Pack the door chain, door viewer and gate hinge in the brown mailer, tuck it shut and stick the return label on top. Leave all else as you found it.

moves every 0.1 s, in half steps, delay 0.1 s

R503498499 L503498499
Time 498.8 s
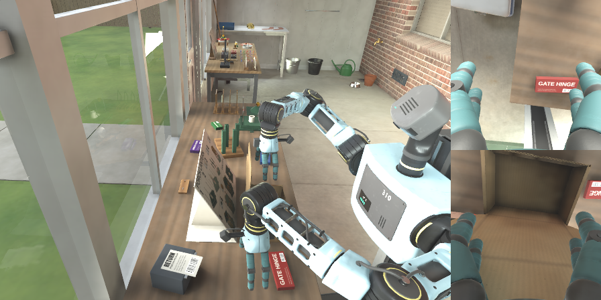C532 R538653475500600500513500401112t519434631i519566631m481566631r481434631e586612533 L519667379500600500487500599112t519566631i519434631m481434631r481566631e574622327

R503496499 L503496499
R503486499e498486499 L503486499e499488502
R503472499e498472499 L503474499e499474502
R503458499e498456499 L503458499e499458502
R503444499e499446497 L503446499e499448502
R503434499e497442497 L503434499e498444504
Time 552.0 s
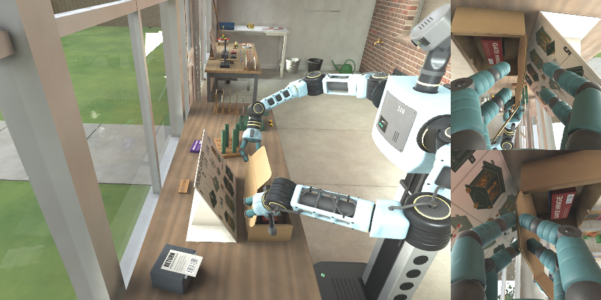C532 R526669514487579439598501480000t519484630i519499627m481507630r481493629e602603573 L527660425485578561401493486036t519526631i519474631m481474631r481526631e604606359

L520530519501490509500t500495500i500506500m500505500r500495500
L516534524t500495500i500506500m500505500r500495500
L507534526500496504500t500495500i500506500m500505500r500495500
L498532527t500495500i500506500m500505500r500495500
L495526522t500499500i500506500m500505500r500495500
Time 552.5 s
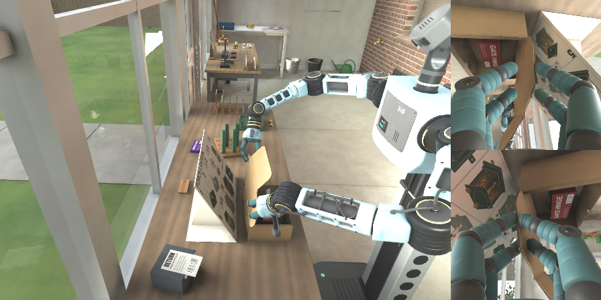C532 R526669514487579439598501480000t519484630i519499627m481507630r481493629e602603573 L529666429479577560402489481018t519518631i519484631m481482631r481518631e606608358

L499516513t500501500i500506500m500505500r500495500
Li500506500m500505500r500495500
Li500506500m500505500r500495500
Li500506500m500505500r500495500
Lm500505500r500500499
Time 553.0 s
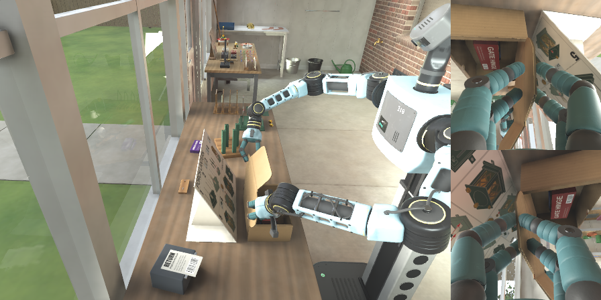C532 R526669514487579439598501480000t519484630i519499627m481507630r481493629e602603573 L528669431479577560402488481010t519518631i519492631m481489631r481512631e604610360

Lm500505500r500501500
Lt500499499i500502499m500502499r500497499
L502500501t500493498i500510495m500509496r500488496
L502502501t500487495i500518489m500516490r500479490
R509498499500506506500 L508504501500488500500t500485494i500521487m500521488r500476487
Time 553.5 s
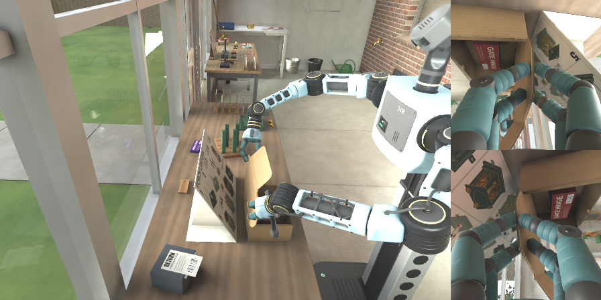C532 R526669513487578439598501480000t519484630i519499627m481507630r481493629e602603573 L528669431479577560403489481000t519514630i519498630m481495630r481510631e604610360

R518500499499514519500t500507497i500492495m500480489r500515492 L516504502503468499500t500488495i500519488
R528502494499530523500t500509497i500489494m500478488r500517491e542482545 L526504506504450500500
R536502491498546516500t500505498i500494496m500483491r500513493 L532504511507438499500i500518489
R536502486495560507500t500506498i500491495m500482490r500516492 L531504515509434499500m500519489
R535502482493566501500t500508497i500489494m500480489r500519490 L529504518510432497500
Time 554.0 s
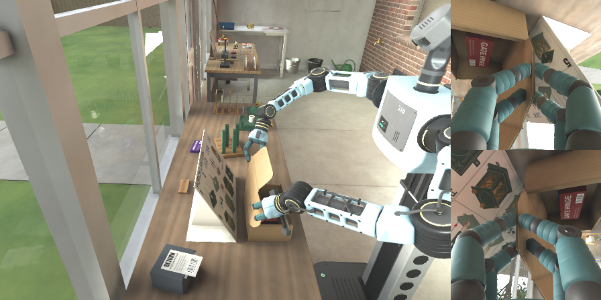C532 R529670513469576444592510463000t519484630i519499627m481506630r481492629e607601579 L531670432464576554411489456000t518514630i519500629m481495630r481508630e608609356

R534502475490568498500t500510496i500488492m500478487r500521488e517478516 L527502524510432497500
R534500470490568498500 L526502528510432497500
R529500466490570498500r500520489 L523502529509432499500
R522498466491572501500 L518500531509430499500
R515496463493572501500m500481488 L515500532507430499500
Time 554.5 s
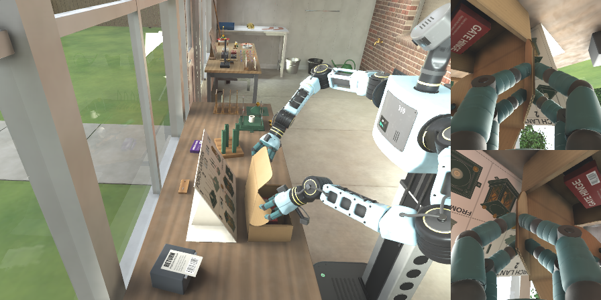C532 R535671509444574463561506421000t519485629i519499627m481504630r481491630e612600583 L536670437442574534444494417000t519513630i519500629m481496629r481509630e611613356

R511496461493572501500 L512498535507430499500e464548552
R509496461493572501500 L509498536506430500500
R508496460493572501500 L507498537508432501500
R509498461492572503500 L509502536507432503500
R512502460492572510500e447550423 L511506537509432510500
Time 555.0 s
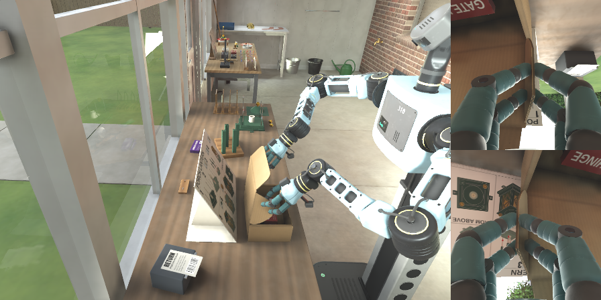C532 R537670503433573487520501402000t519485629i519499627m481504629r481490630e607608577 L537670442433573509485499401000t519513630i519500629m481496629r481510630e605621365

R521510465492562519500e459550430 L519512534508442518500
R526516474495544528500m500482490r500523488 L527518524506458528500
R532522485497524535500 L533524515503478536500
R535526493499510539500 L536530506501490539500
R536530497501502541500 L535534503501498541500
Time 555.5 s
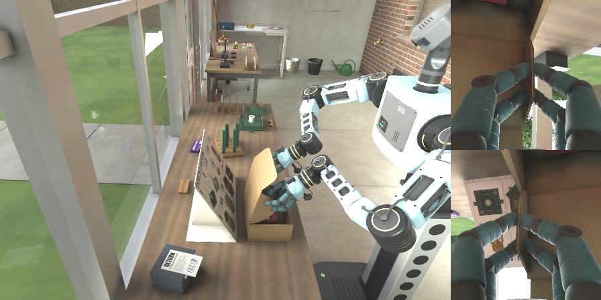C532 R541674499420559509486495401000t519485629i519499627m481504630r481490630e602620565 L542673446421560489517504402000t519513629i519500629m481496629r481510631e603633378

R535534499502498542500 L534536501498502542500
R532536500502496544500 L532538502498504542500e523526507
R530538499502496544500 L530542501497504544500e521526513
R526532500501498535500 L525536502498504536500
R518520499502498522500r500524487
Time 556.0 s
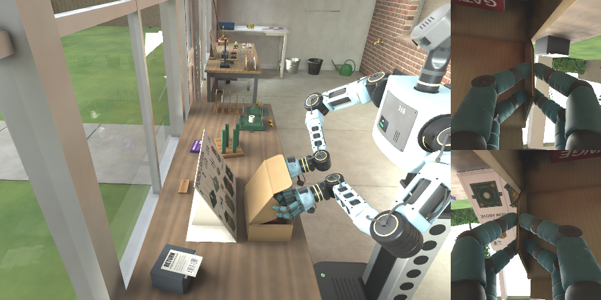C532 R546680499407536508489492401000t519485629i519499627m481504630r481490630e605626564 L547679446408537489515508401000t519513629i519500629m481496629r481510631e607637379

hold
R504502500 L506504502498502504500
hold
L504502502
hold
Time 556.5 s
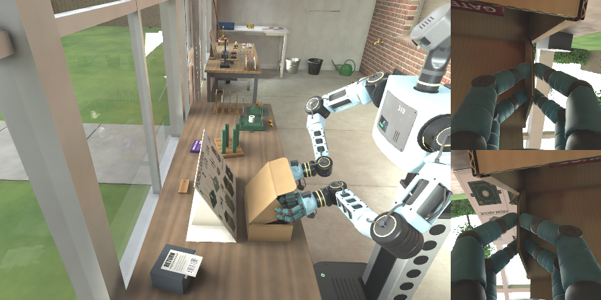C532 R548681499405530507490491401000t519485629i519500627m481504630r481490630e606630562 L548681446405530490513508401000t519513629i519500629m481496629r481510631e608639380

Rt500506498i500490495m500487493r500519490
Rt500502499i500497498m500496498r500507497 Li500517489m500517490r500476487
R503498499t500499500i500501500m500501500r500499500
Rt500498500i500502500m500502500r500498500
Rt500499500
hold
R506498500
R530490499r500502500 L501502503500500500500
